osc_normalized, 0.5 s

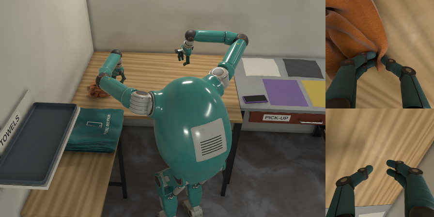R 506 -247 972, 33 0 -94, 94 0 33, 30, tips 0 -24 145, 12 23 147, -12 23 147. L 646 167 819, 1 1 -100, 17 -98 -1, 11, tips 0 11 145, 12 -17 147, -12 -18 146. Base. Camera -1094 699 2074, 69 -35 -63, -44 -90 0

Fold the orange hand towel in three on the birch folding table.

[0.000, 0.000, 0.000, 0.000, 0.000, 0.000, 0.52, 0.000, 0.000, 0.000, 0.000, 0.000, 0.000, 0.000, 0.000, 0.000, -0.001, -0.001, 0.005, 0.000, 0.000, 0.000, 1.00, 0.000, -0.090, -0.025, 0.000, 0.056, -0.016, 0.000, 0.062, -0.014, 0.000, 0.000, 0.000]
